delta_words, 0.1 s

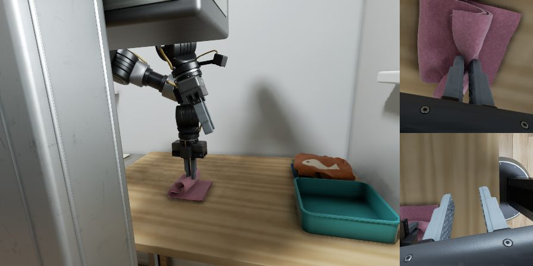R 15 117 539, 32 94 -10, -13 -6 -99, 34. L -46 327 737, 0 100 0, 95 0 -31, 8. Base. Camera 388, -1 24 97, 100 5 0

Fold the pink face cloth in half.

R right 0 L right 3 down 5 near 1 tipaway 0 close 3 B500500500
